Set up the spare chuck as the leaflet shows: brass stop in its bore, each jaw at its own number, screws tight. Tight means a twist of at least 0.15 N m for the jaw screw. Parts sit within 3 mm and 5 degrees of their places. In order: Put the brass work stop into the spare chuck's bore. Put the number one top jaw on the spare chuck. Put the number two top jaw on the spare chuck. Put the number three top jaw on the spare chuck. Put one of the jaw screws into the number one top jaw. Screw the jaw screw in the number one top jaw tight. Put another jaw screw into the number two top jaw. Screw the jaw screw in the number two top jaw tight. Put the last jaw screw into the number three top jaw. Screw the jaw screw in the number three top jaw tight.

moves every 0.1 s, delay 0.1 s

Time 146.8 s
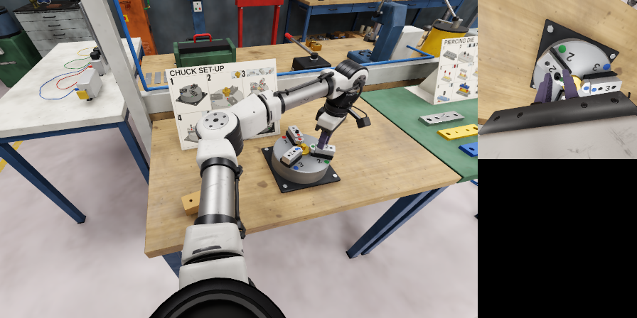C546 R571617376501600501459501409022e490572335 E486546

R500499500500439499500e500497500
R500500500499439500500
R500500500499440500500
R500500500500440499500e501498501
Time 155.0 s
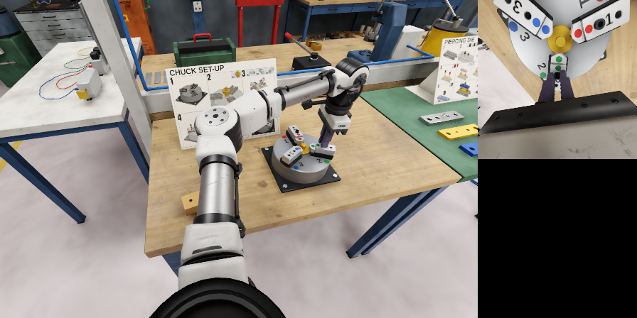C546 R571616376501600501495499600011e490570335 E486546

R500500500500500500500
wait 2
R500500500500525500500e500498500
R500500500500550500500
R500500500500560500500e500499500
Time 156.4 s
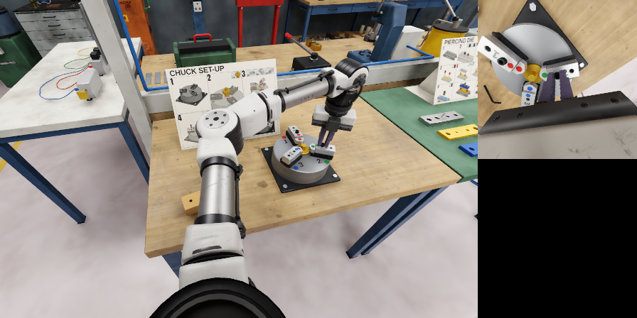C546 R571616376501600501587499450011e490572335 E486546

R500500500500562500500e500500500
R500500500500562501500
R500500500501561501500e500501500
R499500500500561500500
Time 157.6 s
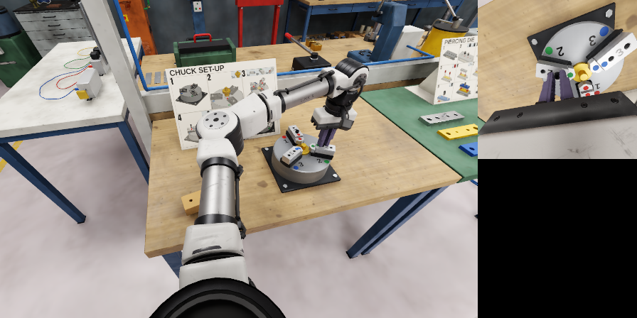C546 R571616376501600500400501508011e491573335 E486546

R500501501501557500510
R500500500501536500500
R500500500500514500500
hold
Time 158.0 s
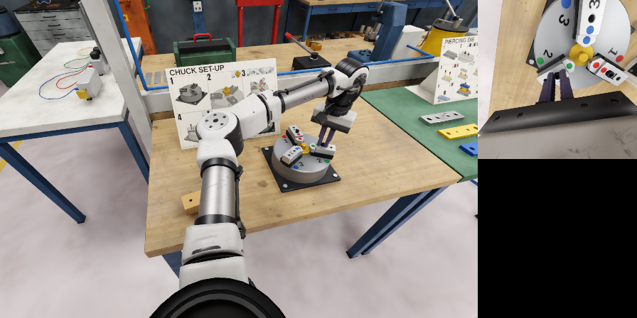C546 R571616376501600501419501559021e491573335 E486546

R500500500500496500500e500496500
R500500500500475500500e500497500
R500500500500453500500
R500501500500442500500e500500500
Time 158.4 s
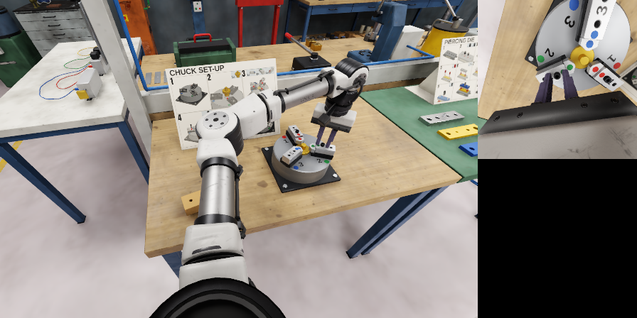C546 R571617376501600501404501528021e491573335 E486546

R500500500500440500500
R500499500500439500500e498497499
R500500500500439499500
R500500501500440500500e501499500
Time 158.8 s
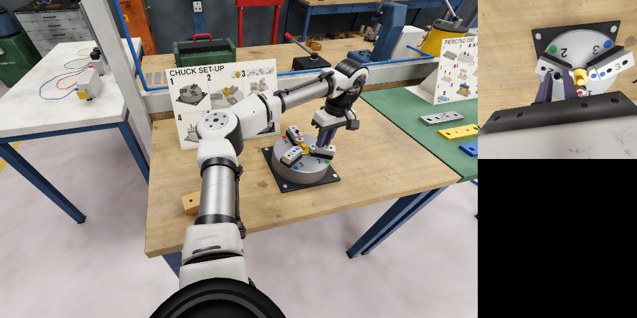C546 R571617376502600501418502443021e490573335 E486546

R500501500500440500500
R500500500500439500500e501496500
R500500500500439499500
R500499500500440499500
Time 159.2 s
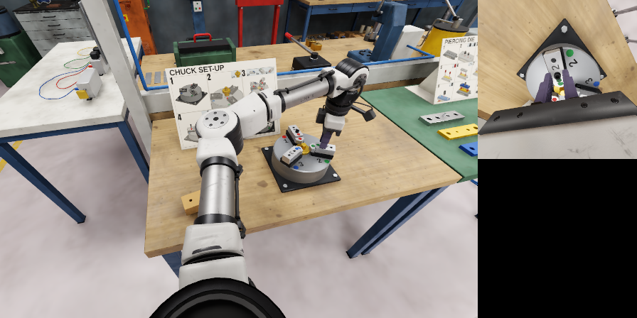C546 R571616377501600501492501400021e490572335 E486546

R500500500499440500500e501500500
R500501500499440500500
R500500500500439500500e501495500
R500500499500439500500
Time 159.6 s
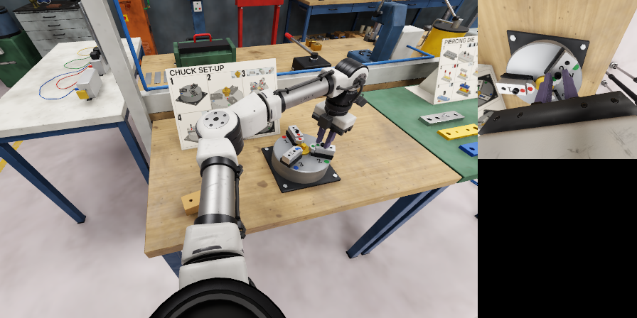C546 R571617376501600501572500431021e490572335 E486546

R500499500500440499500
R500500500500440499500e499499500
R500500500500440500500
R500500500500440500500e501497500
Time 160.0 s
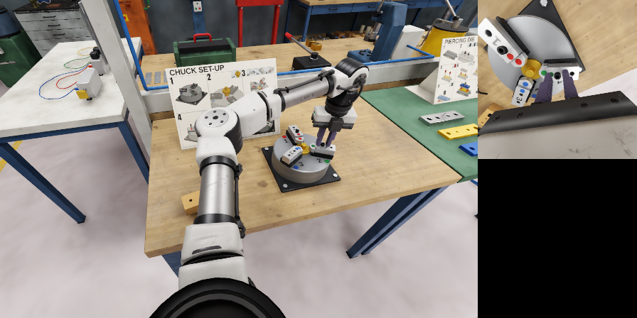C546 R571616376501600501599499512021e490571335 E486546

R500500500500439499500
R500500500500439499500e499498500
R500500500500440499500
R500500500500440499500e500495500
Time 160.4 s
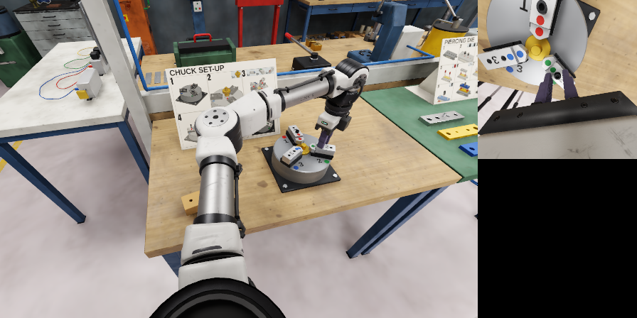C546 R571617376501600501553498585021e490571335 E486546

R500500500499443499479
R500499500499460500500
R500500500500480500500
R500501500500493500500
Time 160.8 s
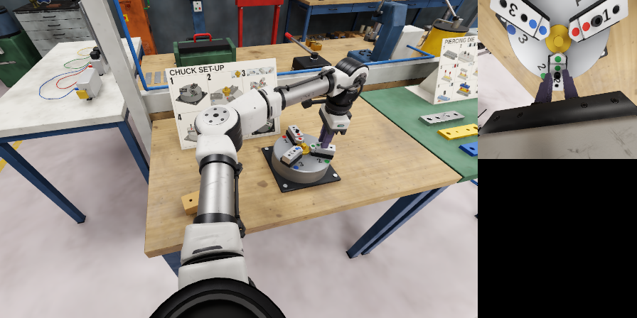C546 R571616376501600501496499600014e490570335 E486546

R500500500500498500500
hold
hold
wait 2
R500500500500525500500
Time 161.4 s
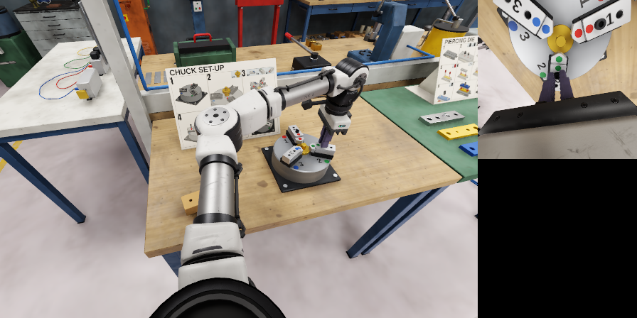C546 R571616376501600501495499600011e490570335 E486546

R500500500500550500500e500500500
R500500500500560500500
R500500500501561500500e499499500
R500500500501561500500
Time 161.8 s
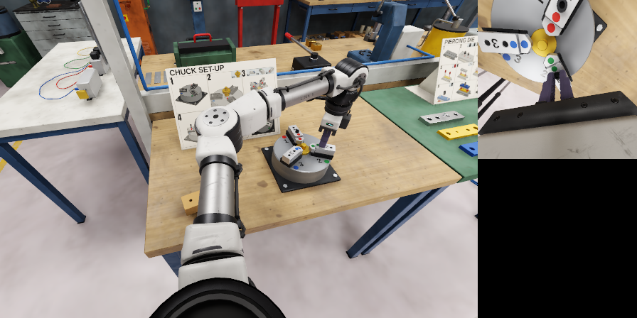C546 R571617376502600501568498573011e490570335 E486546

R500500500501561501500
R500500500500561501500e501501500
R500500500500561501500
R500500500500561501500e501501500
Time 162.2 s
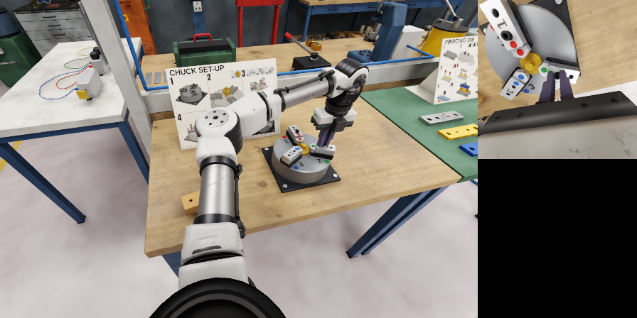C546 R571617376501600501600499493011e490572335 E486546

R500500500500561500500
R500500500500562500500e500500500
R500500500500562501500
R500500500501561501500e501498500
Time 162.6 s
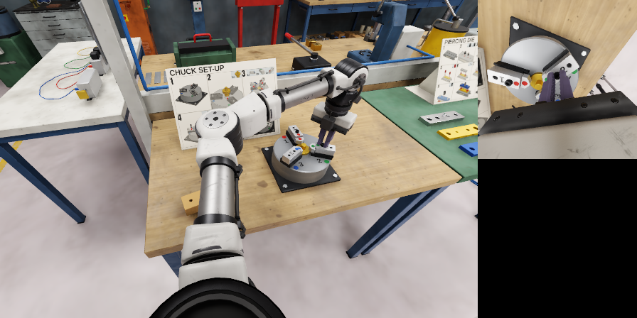C546 R571617376501600500556500417011e491572335 E486546

R500500500501561500500
R500500500500561500500
R500500500500561500500e500501500
R500500500500561500500
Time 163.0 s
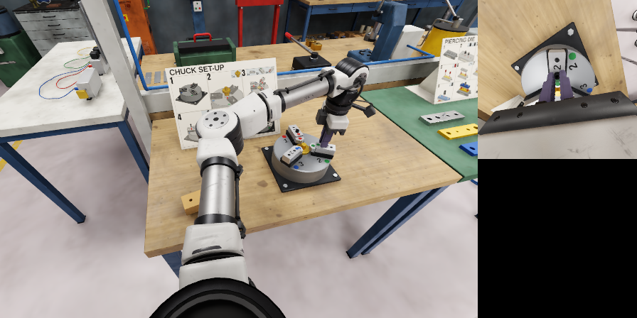C546 R571616376501600501470501405011e491572335 E486546

R500500500501561500500e501499501
R500500500501561500500
R500500500500561500500e500500500
R500500500500562501500
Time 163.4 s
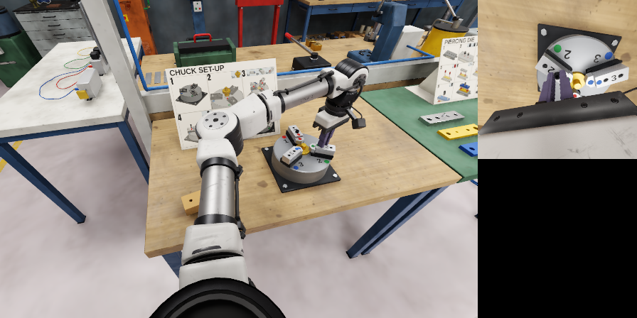C546 R571617376501600500403501474011e490573335 E486546

R500500500501562501500e500500500
R500500500500561500500
R500500500500557500510e500498500
R500500500500536500500
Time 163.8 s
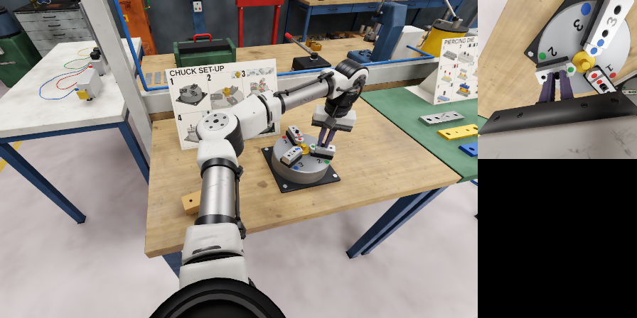C546 R571617376501600501416501555011e491573335 E486546

R500500500500514500500
hold
R500501500500496500500
R500501500500475500500
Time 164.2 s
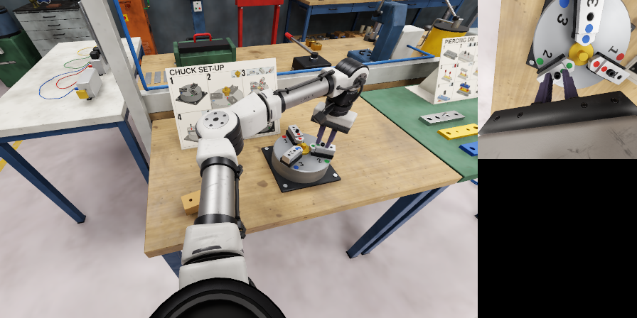C546 R571617376501600501416501554021e491573335 E486546

R500500500500452500500e500500500
R500500500500441500500
R500500500500440500500e498498499
R500500500500440499500
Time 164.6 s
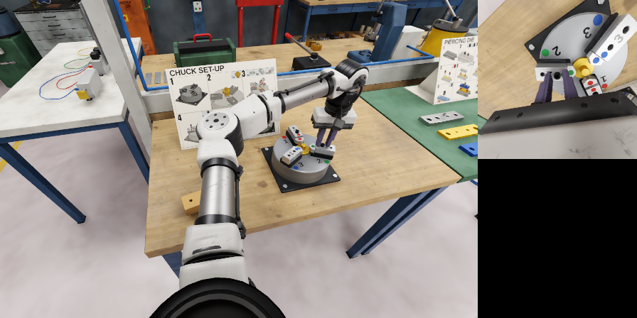C546 R571617376501600501404501473021e491573335 E486546

R500499500500440499500e499498500
R500500500500440500500
R500500500500439500500e501497500
R500500500499439500500
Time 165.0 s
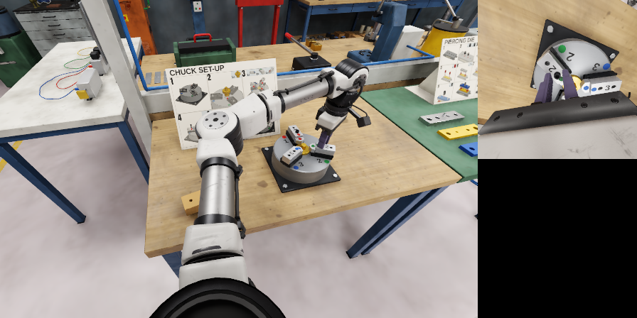C546 R571617376501600501460502408021e490572335 E486546

R499500500499440499500e499497500
R500500500500440500500
R500500500500439500500
R501500500500439500500e501501500
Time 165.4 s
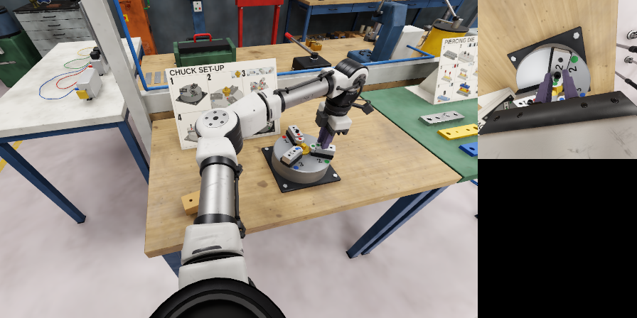C546 R571617376501600501546500411021e490572335 E486546

R500500500500440500500
R500500500500440499500e499498500
R500500500500440499500
R499500500500440500500e501496500
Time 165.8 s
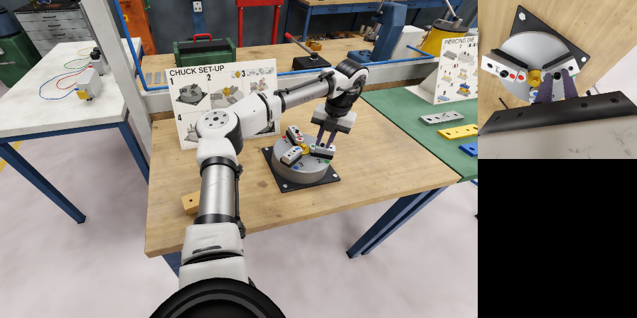C546 R571617377501600501595499468021e490572335 E486546

R500500500499440500500
R500500500500439499500e499498500
R500500500500439499500
R500500500500440499500e499497500
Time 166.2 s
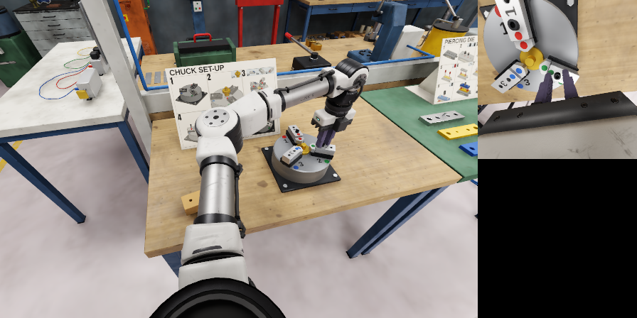C546 R571617376501600501578498563021e490571335 E486546

R500500500500440500500
R500499500500440500500e501498500
R500500500500443499479
R500500500500460499500e499498500
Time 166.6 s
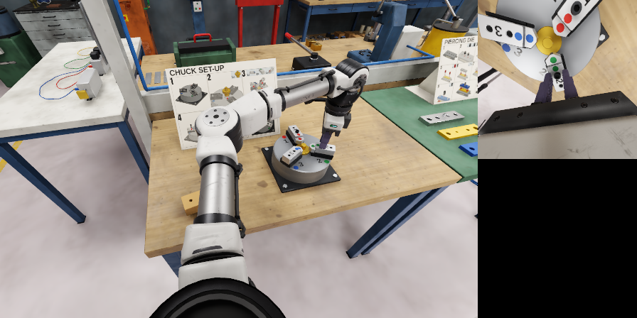C546 R571617376501600501514499599021e490571335 E486546

R500500500500479500500
hold
R500500500500498500500
hold
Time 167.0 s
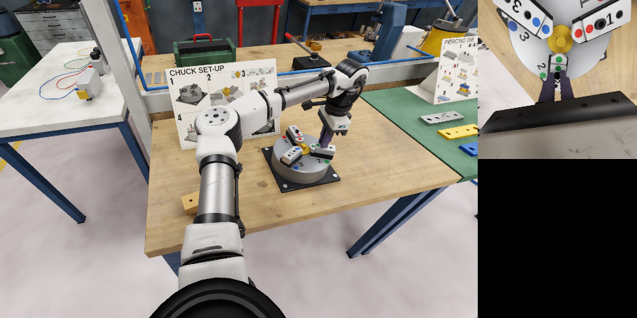C546 R571617376501600501495499600011e490570335 E486546

hold
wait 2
R500500500500525500500
R500501500500549500500e499502500
R500501500500559500500
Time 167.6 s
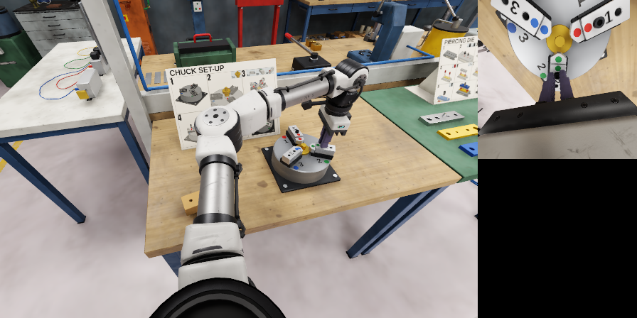C546 R571617376501600501519499598011e490571335 E486546

R500501500500560501500e501500500
R500501500500560501500
R500501500500560501500e501502500
R500501500500560500500
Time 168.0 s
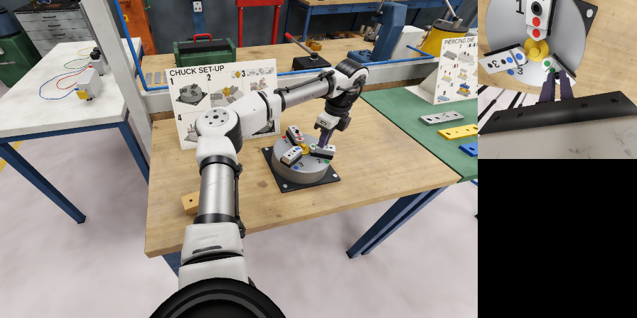C546 R571617376501600501587498549011e490571335 E486546

R500501500500560500500e500499500
R500501500500560501500
R500501500500560501500
R500501500501560500500e501501501
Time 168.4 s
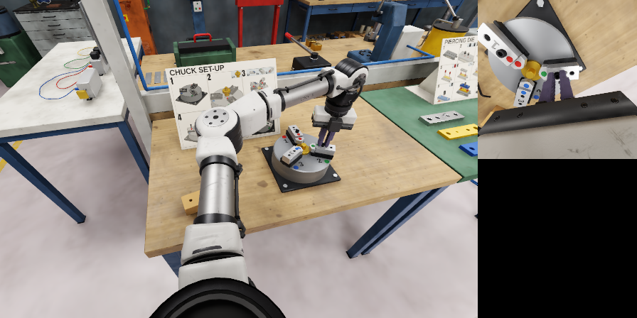C546 R571617376501600500589499454011e491572335 E486546

R500501500501560500500
R500501500500560500500e500501500
R500501500500560501500
R500501500501560501500e500500500
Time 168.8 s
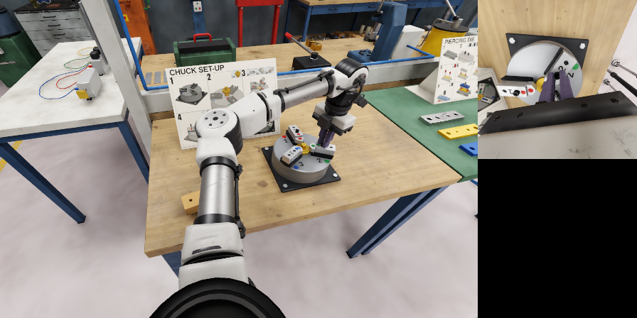C546 R571617376502600500531500405011e490572335 E486546

R500501500501560500500
R500501500500560500500e499501500
R500501500500559501500
R500501500500559501500e499499499
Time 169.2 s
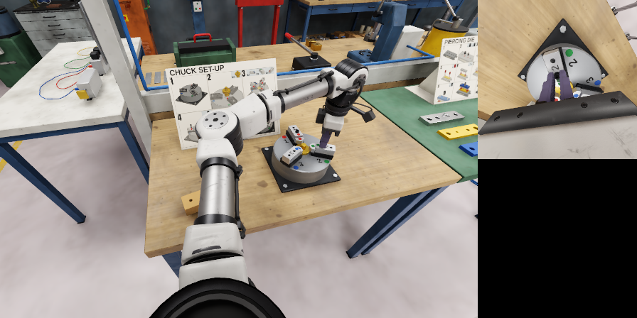C546 R571617376502600501447501415011e491573335 E486546

R500501500500560500500
R500501500500561500500
R500501500500561500500e500499500
R500501500500561500500
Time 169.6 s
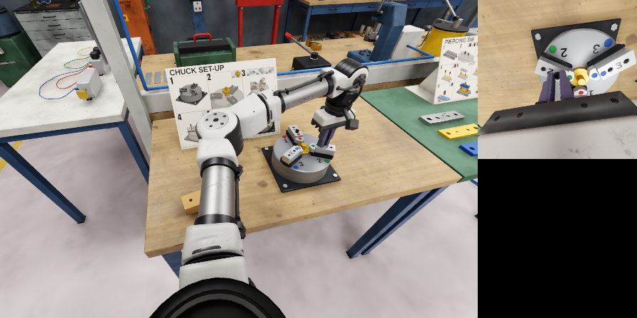C546 R571617376501600501401501487012e491573335 E486546

R500501500501558500500
R500501500501548500500e501500501
R500501500500535500500
R500501501500523500500
